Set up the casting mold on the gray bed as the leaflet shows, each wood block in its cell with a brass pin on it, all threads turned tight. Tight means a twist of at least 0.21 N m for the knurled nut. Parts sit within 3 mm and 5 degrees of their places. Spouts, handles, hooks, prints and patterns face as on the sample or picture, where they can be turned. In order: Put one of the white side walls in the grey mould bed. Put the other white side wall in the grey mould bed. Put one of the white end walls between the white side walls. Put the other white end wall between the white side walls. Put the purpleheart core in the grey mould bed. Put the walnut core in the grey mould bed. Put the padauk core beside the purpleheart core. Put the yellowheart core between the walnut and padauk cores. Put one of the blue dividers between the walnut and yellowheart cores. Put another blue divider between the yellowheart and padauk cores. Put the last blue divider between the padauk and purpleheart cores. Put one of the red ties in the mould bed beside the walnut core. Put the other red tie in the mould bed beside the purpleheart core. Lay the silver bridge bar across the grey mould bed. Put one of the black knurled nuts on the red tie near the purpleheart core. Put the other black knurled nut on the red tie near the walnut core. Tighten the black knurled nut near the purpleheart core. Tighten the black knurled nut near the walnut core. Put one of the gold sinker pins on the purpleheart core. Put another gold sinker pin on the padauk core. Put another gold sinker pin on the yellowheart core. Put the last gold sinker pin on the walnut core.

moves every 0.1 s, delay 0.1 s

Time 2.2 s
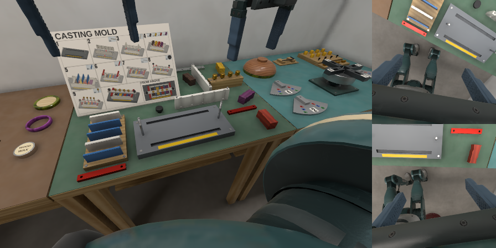C544 R535533340499600501585500553110e598497302 L464524321500600500585500553110e432483254

hold
R500497500 L500497500
R500490500e500491500 L500490500e500491500
R500482500e500482500 L500482500e500482500
R500477500e500477500 L500477500e500478500
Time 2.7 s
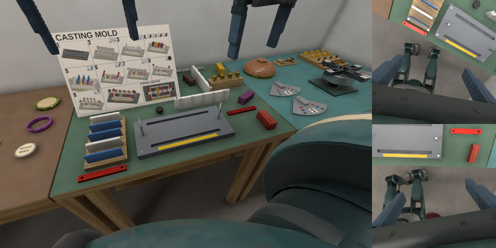C544 R535532340499600501585500553110e598498302 L464523321500600500585500553110e432484254

R500478500e500478500 L500478500e500479500
R500482500e501480501 L500482500e499479500
R500490500e501487501 L500490500e499486500
hold
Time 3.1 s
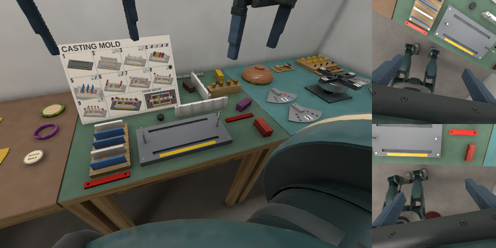C544 R535533340499600501585500553110e598497302 L464523321500600500585500553110e432484254

hold
hold
hold
R495503500500504500460 L496501495
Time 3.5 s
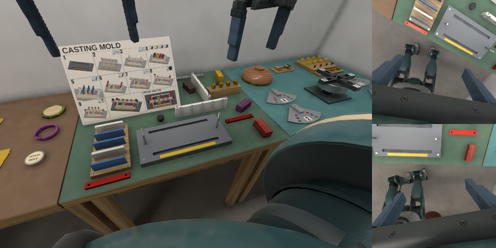C544 R535533340499600501585500553110e598497302 L464524321500600500585500553110e432483254

R488509500500509500460 L490504490
R477517499500517500460 L479508481
R467524499500525500460 L471512472
R458532499500533500460 L464515465e461494465
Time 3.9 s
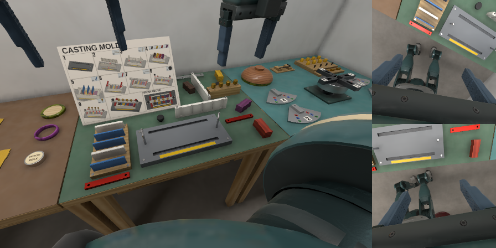C544 R530537340499600501591500541091e595493303 L460526316500600500585500553110e426481250

R452537499501538500462e461482518 L460517461e460497460
R450539499501540500500e460495529 L459518459e460501459
R450540499500540501500e460506535 L458519459e461506458
R456540500500534501500e464513534 L459518459e464510457
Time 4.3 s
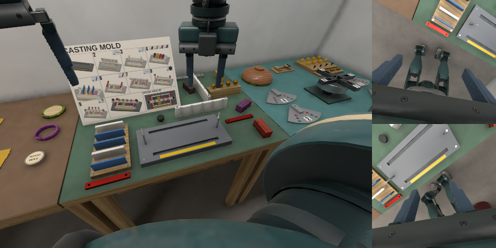C544 R511552340501600501599499488055e579487311 L443533300500600501585500553110e408480234

R466537500501527501500e472517530 L459518459e467514456
R479528500501517501500e484518522 L459518459e469518455
R490519500501508501500e494516515 L459518459499500500500e472522455
R497510500e500510508 L459517459e470533456
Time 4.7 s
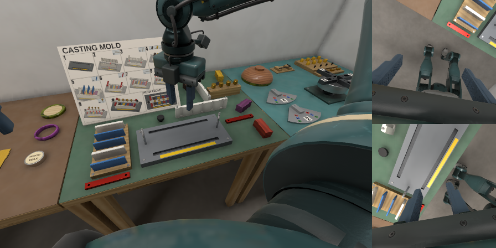C544 R495569340501600501586500449044e566492323 L423542281500600501585500553110e393486214

L459517459e471540456
L458519459e477541455
L459520461e484540455
R500500500 L465522466e488542463
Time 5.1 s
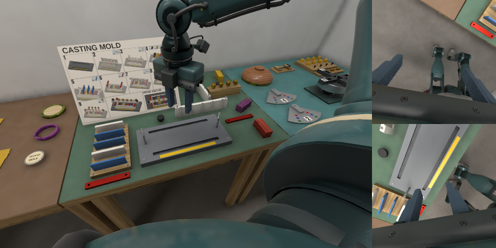C544 R495570340500600501586501448044e566495325 L405550263500600501585499553110e382502194

L472523473e490542471
L482520483e495528482
L491515492
L497508498500500500500
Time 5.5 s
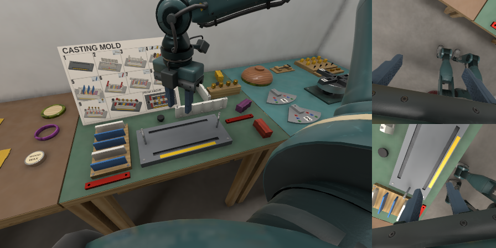C544 R495570340500600501586501448044e566495325 L395559253500600500585500553110e378518181

hold
hold
hold
B500499500
B501496500
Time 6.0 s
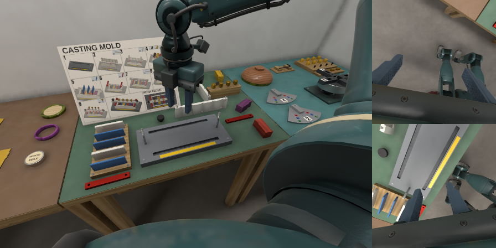C544 R495570339500600501586501448044e566495325 L394560253500600500585499553110e377520180

B502492500
B503488500
B503484500
B504481500
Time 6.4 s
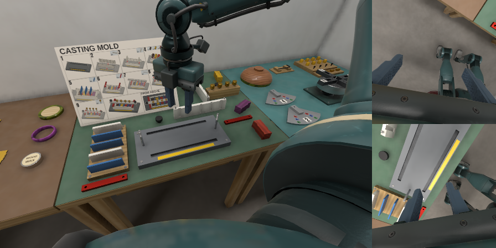C544 R495570340500600501586501448044e566495325 L394560253501600500585499553110e378520180

B505477500
B506474501
B507471501
B507468500
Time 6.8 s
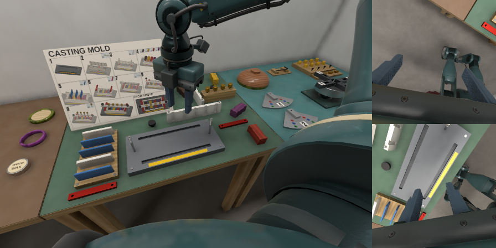C544 R495570340500600501586501448044e567495326 L394560253501600500585499553110e379520182

B508465500
B508464500
B508464501
B508462501
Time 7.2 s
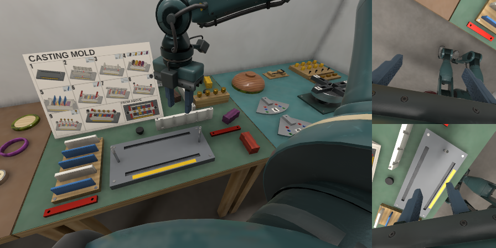C544 R495570339500600501586501448044e566495325 L394560253500600500585500553110e377520180

B508462500
B509462500
B509462500
B508463501
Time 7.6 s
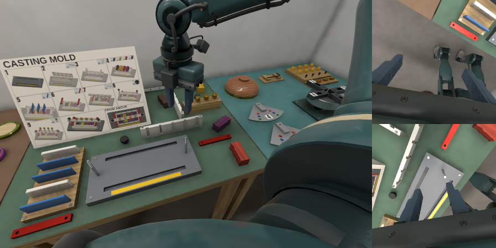C544 R495570339500600501586501448044e566495325 L394560253500600500585500553110e377520180

B508465501
B508466500
B507468500
B506471500
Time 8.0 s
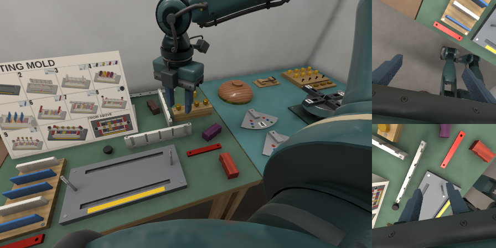C544 R495570340500600501586501448044e566495325 L394560253500600500585500553110e377520180

B506474501
B505477501
B504480500
B504484500
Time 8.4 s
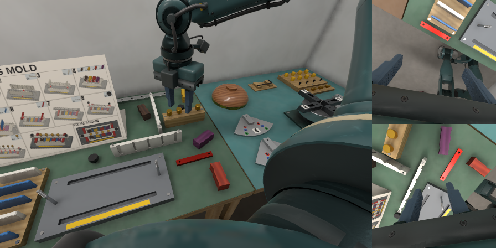C544 R495570340500600501586501448044e567495326 L394560253500600500585500553110e378520181

B503488500
B502491500
hold
hold
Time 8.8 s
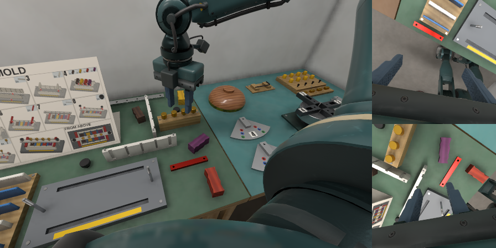C544 R495570339500600501586501448044e566495325 L394560253500600500585500553110e377520180

hold
hold
hold
hold
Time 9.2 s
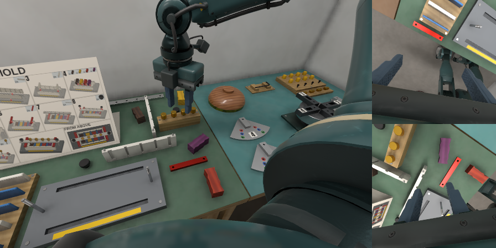C544 R495570340500600501586501448044e566495325 L394560253500600500585499553110e378520181

hold
R502499502500501501500
R505497504500503501500
R508495506500505502500
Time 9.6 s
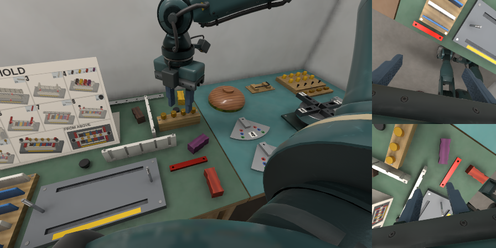C544 R495570340500600501585501448044e567495325 L394560253500600500585499553110e378520180

R511492509500507503500e515500494
R514491511501508504500e520500491
R516490512500509506500e524502490
R519490512499511507500e527505489
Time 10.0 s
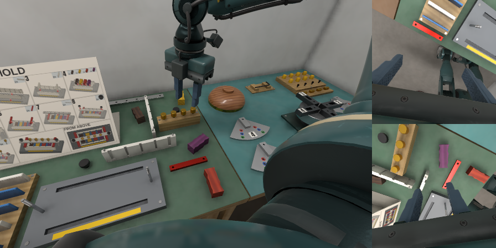C544 R501566344494600502579506439044e573495323 L394560253500600500585499553110e377520180

R521489512499513508500e530508488
R522490511499513509500e532512487
R522491510498513510500e533516486
R521492508496513512500e532520486
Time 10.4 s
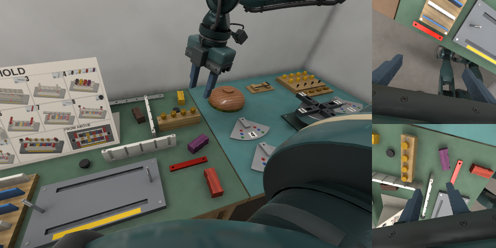C544 R509562349483599502567513427044e586499317 L394560253500600500585499553110e377520180

R518494506495513513500e532525487
R515496504494512514500e530530488
R511499501493511516500e527535489
R505500499491510517500e524541492
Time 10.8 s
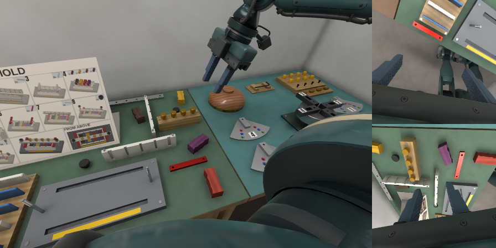C544 R517559352461592500546519413044e600510312 L394560253501600500585499553110e377520180

R497501496491507518500e518545496
R490501494490504518500e511545500
R483500491489502518500e505547504
R476499489489499518500e498549508 Le500500499
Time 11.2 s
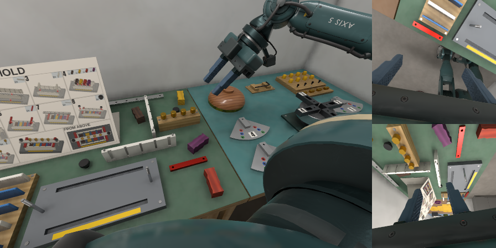C544 R516559350440580493533517407044e608529309 L394560253500600500585499553110e377520180

R469497485489496518500e490548513
R468500485489495513500e484543516
R474512489489497503500e479537518
R478523493490498493500e472530522
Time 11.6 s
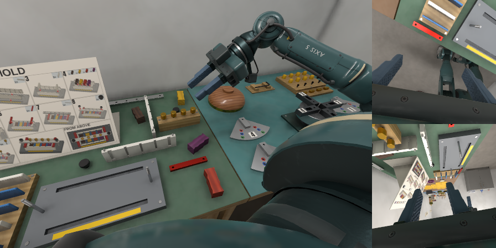C544 R503560344423559477534507406044e605550315 L394560253500600500585499553110e377520180

R478528493491497488500e469523523
R476526492493497486500e466516524
R475524491496496484500e463510525
R475521491499496483500e462504524
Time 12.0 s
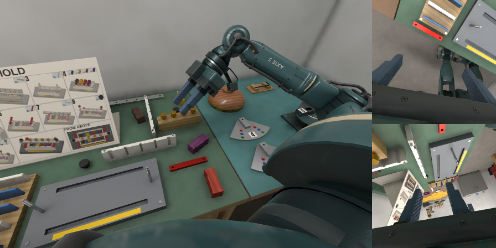C544 R493571340436569466538489408044e592560324 L394560253500600500585500553110e377520180

R477517491501497483500e462499522
R479514492503498482500e463495520
R480512494506498482500e462489519
R482509497508498483500e464487516
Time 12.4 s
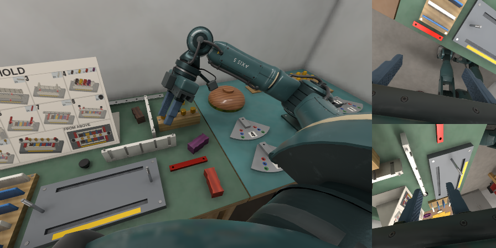C544 R483579337458584465538481410044e575560334 L394560253500600500585500553110e377520180

R486506499510499484500e468485513
R488504500511500485500e469482511
R490502502511501486500e471481509
R492500504511502488500e476483506
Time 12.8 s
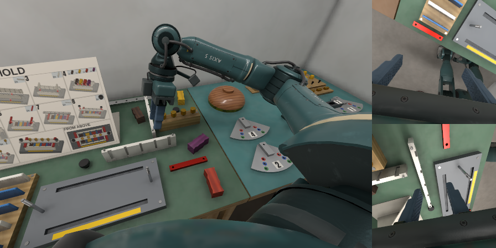C544 R477581336480595477535485407044e560554340 L394560253500600500585500553110e377520180

R494499504511502490500e479485504
R495498504511501491500e482485503
R497498504509501493500e484487502
R497497504507501495500e488489501
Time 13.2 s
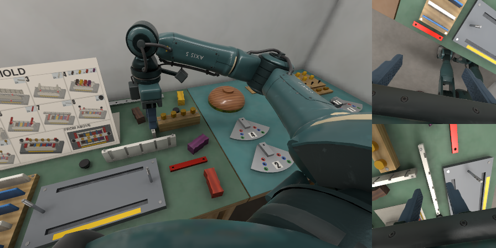C544 R474581338495600493531495405044e550547343 L394561253500600500585500553110e377520180

R498498504505501496500e493490501
R499498502503501497500e496493501
hold
R500499500501500500500
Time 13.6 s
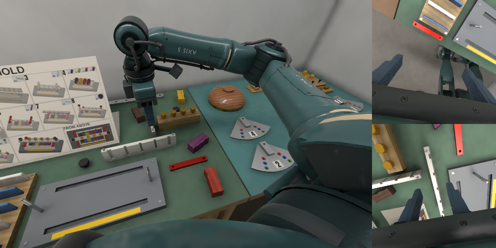C544 R474579340500600500529500404044e547541343 L394559253501600500585499553110e378519180

hold
hold
R497507500e500497501
R494515500499500500500e499496501
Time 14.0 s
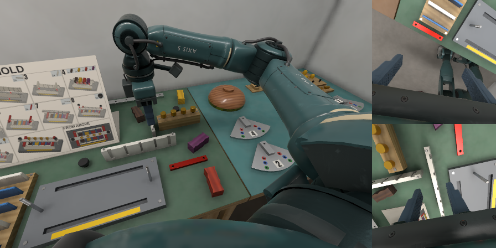C544 R474579340500600500529500404044e546541343 L394559253500600500585500553110e378519181

R490526499499500501500e497504500
R488533499499501501500e494512500
R489530500e493514499
R492519500
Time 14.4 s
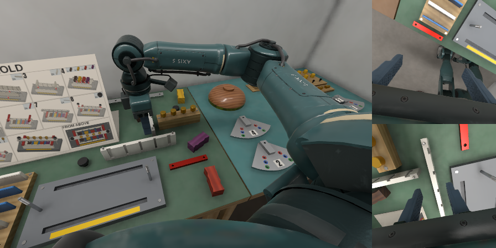C544 R470588339499600499528499404044e544542343 L394558253500600500585500553110e378519181

R496509499500500501500
hold
hold
hold
hold
